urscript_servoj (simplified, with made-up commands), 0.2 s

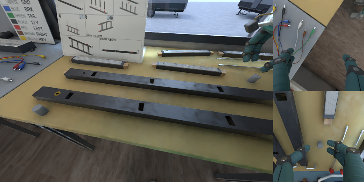R joints 45 94 -51 113 80 -83 58, 343 -479 83, -11 -23 -97, 92 -39 -1, 44, tips 0 -31 146, 12 30 146, -12 30 147. L joints 46 100 -42 108 89 -69 31, 428 478 162, 21 6 -98, -97 -9 -21, 126, tips 0 75 145, 12 -74 147, -12 -74 147. Torso joints 472. Base. Head -15 48. Camera 184 -20 241, 65 -17 -74, -26 -97 0
right: servoj([0.7826, 1.6319, -0.8907, 1.9656, 1.3908, -1.4515, 1.0069])
right: rq_move(166)
right: set_thumb([0.000, -0.031, 0.146])
right: set_index([0.012, 0.030, 0.146])
right: set_middle([-0.012, 0.030, 0.147])
left: servoj([0.7956, 1.7524, -0.7399, 1.8819, 1.5596, -1.1959, 0.5448])
left: rq_move(0)
left: set_thumb([0.000, 0.075, 0.145])
left: set_index([0.012, -0.074, 0.147])
left: set_middle([-0.012, -0.074, 0.147])
set_torso([0.472])
set_base([0.000, 0.000, 0.0000])
set_head([-0.2601, 0.8356])

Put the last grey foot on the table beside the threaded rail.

right: servoj([0.7307, 1.6861, -0.8960, 1.9143, 1.4077, -1.4027, 1.0235])
right: set_thumb([0.000, -0.032, 0.146])
right: set_index([0.012, 0.031, 0.146])
left: servoj([0.7961, 1.7518, -0.7400, 1.8814, 1.5589, -1.1969, 0.5450])
set_base([0.000, 0.000, -0.0001])
